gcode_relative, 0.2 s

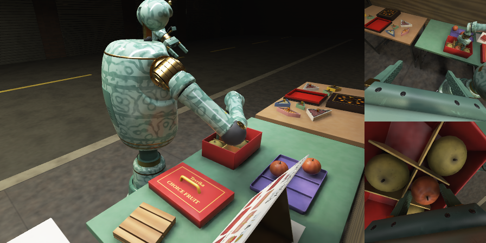R 364 -174 68, -6 14 -99, -91 39 11, 70. L 367 363 418, 51 -58 -63, -82 -56 -13, 110. Base. Camera -275 -1036 637, 38 83 -41, 91 -42 -1

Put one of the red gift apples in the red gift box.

T1 G91 G1 X-0.4 Y-0.3 Z-7.1 A0.0 B0.0 C0.0 S64.7
